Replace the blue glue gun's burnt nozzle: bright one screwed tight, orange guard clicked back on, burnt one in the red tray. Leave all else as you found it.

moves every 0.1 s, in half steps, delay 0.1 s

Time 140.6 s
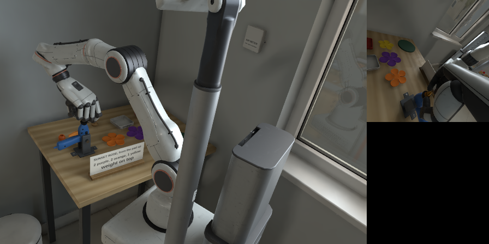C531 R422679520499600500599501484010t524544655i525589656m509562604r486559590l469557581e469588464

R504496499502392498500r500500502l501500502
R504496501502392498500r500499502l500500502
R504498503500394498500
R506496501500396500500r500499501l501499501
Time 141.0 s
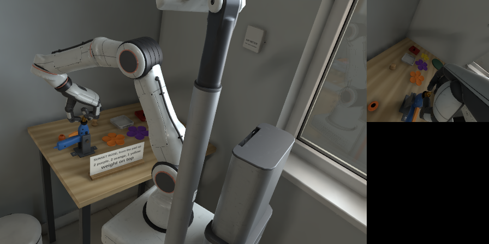C531 R422679521500600500585500553010t524544655i525589656m509561605r486558592l469556583e480576450

R504496501502400502500l501499501
R504496501502402502500
R504498501502402502500
R504498503502406502500
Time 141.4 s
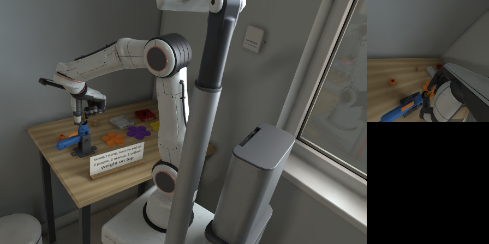C531 R423679521501600499514500599010t524544655i525589656m508561605r486557593l470555585e498568440

R502498500500424502500
R502496500499438504500
R502496500499448504500
R502496502501456504500
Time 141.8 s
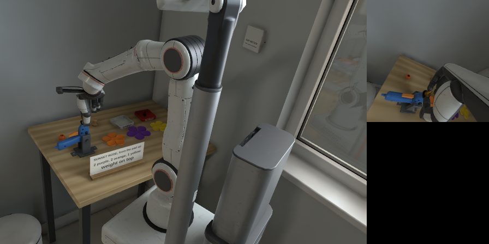C531 R423679521502600499464501593010t524544655i525589656m508561605r486557593l470555585e509566435

R500498502500462502500
R500498502500468502500
R502498502500470502500
R502498500500470502500
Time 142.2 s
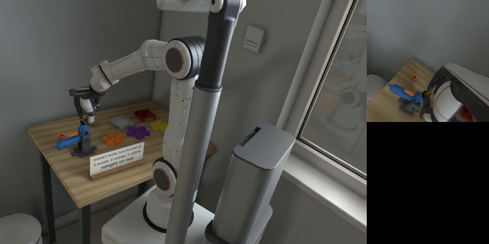C531 R422679522501600500438501578010t524544655i525589656m508561605r486557593l470555585e511566434

R500498500500470502500
R500498500500470502500
R500498500498468502500
R500498500498464502500
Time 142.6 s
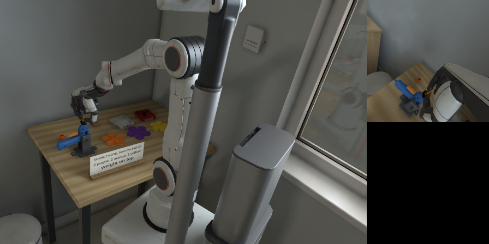C531 R422679522501600501421500562010t524544655i525589656m508561605r486557593l470555585e511566436

R500498502500460502500
R500498500500456502500
R500498500498450502500
R500498500498444502500
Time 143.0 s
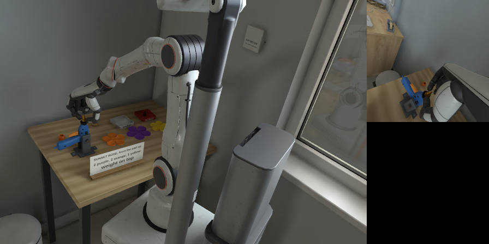C531 R422678522501600501407500536010t524544655i525589656m508561605r486557593l470555585e508567440

R500500500498434502500
R500500500498422500500
R500500500496412499500
R500500500496404499500
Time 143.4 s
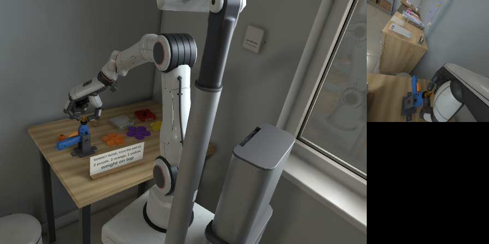C531 R422678522500600502401500485010t524544655i525589656m508561605r486557593l470555585e502570451

R500500498496398497500
R500500498496396497500
R502502498496408497500
R502502498497448495500
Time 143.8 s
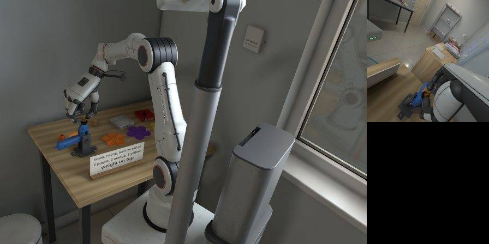C531 R421678522498600502446500416010t524544655i525589656m508561605r486557593l470555585e491579468

hold
hold
hold
hold
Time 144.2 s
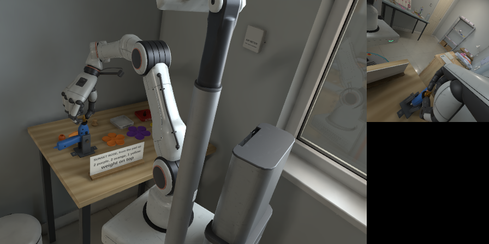C531 R421679521500600500459500409010t524544655i525589656m508561605r486557593l470555585e486583472

Rt500501500i500499500
R504498501500502500500t500505500i500495500
R504500501500504500500
Rt500504500i501495500
R500500498500502500500t500503500i501495500
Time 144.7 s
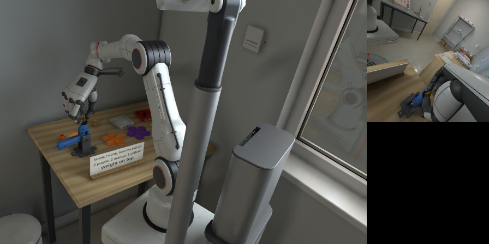C531 R421679522500600500458500409005t524548655i525586657m508561605r486557593l470555585e486583473

R502500498500502500500i500498500
R502500498500504500500t500501498i500497498
R502502498500510500500t501507496i501492495m500501497r500500497l500501497
R502502500500546500500t502513493i503486492m501500495r500500496l501500496
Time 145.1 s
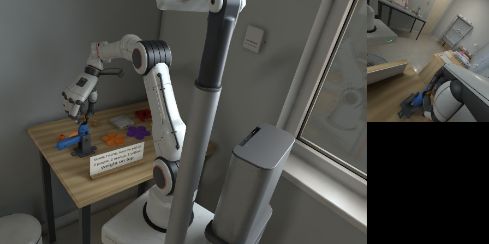C531 R421679522500600500456500410002t524549655i525584657m508561605r486557593l470555585e486583472

R502500500502584500500t502514494i503486493r500500496l501501496
R504498501502600500500t502514494i502486494m500500495r500500496l501501496
R504498501502602502500m500500496r500500496
R504498501504596503500m500500496r500501496l500501497
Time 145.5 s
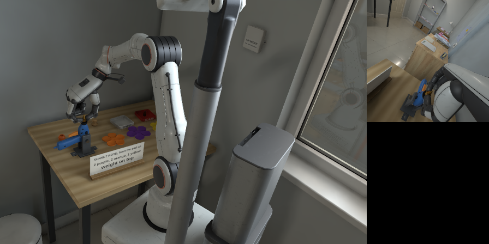C531 R421679522502600499416501445000t524551653i526582655m509561599r486557589l470556580e495576464

R504498501504592501500m500500496r500501496l500501497
R504500499504580501500m500500496r500501496l500501497
R504500499504572501500m500500496r499501496l500501497
R504500499504562501500m500501496r499501497l500501497
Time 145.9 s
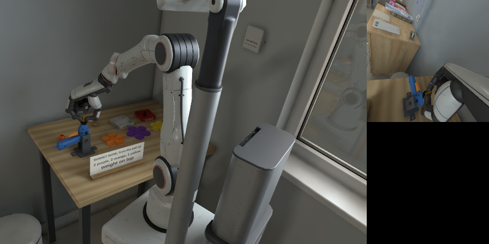C531 R422679522501600498401501511000t524550654i526582656m509562594r486558584l470558576e505569447

R504500499504552499500
R504500499502544498500m500502498r500502498l500501498
R504500501502538498500
R502500500502532498500
